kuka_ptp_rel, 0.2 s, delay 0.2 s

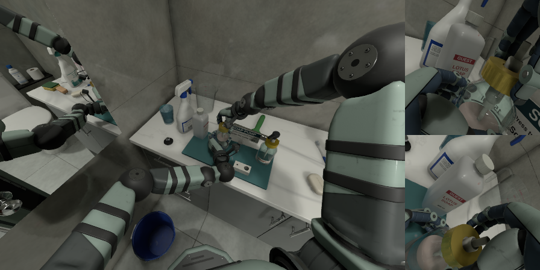R joints 144 12 2 104 -4 -6 -26, 568 -209 141, 0 -2 -100, 95 32 -1, 57, tips 12 5 105, 20 74 106, 6 74 105, -9 34 56. L joints 72 -12 67 72 -19 79 -7, 563 -203 82, 69 -68 -25, -70 -71 0, 60, tips 15 -4 105, 18 -77 105, 4 -77 105, -10 -76 102. Torso joints 736. Base. Head -12 48. Camera 131 -18 607, 65 -14 -75, -21 -98 0

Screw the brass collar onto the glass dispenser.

R: PTP_REL {A1 0.18, A2 -0.37, A3 0.23, A4 0.28, A5 0.86, A6 0.45, A7 1.51}
R: GRIP(39.1)
R: SET_thumb({thumb_x 0.1, thumb_y 6.9, thumb_z 0.0})
R: SET_index({index_x 0.0, index_y -6.7, index_z 0.0})
R: SET_middle({middle_x 0.0, middle_y -5.2, middle_z 0.0})
L: GRIP(45.4)
